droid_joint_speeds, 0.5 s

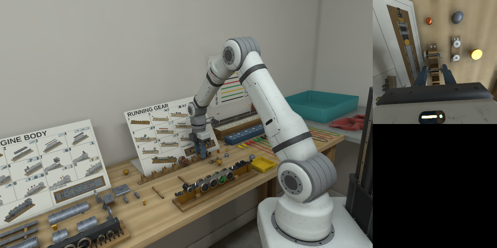R joints 54 33 102 0 45 87, 373 -437 891, 0 0 -100, -63 78 1, 37. Torso joints 466. Base. Camera 289 590 1403, 13 -94 -33, -99 -11 -9

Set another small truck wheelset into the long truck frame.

[0.00, -0.10, -0.03, 0.00, 0.12, 0.00, 0.75, 0.000, 0.000, 0.000, 0.000]
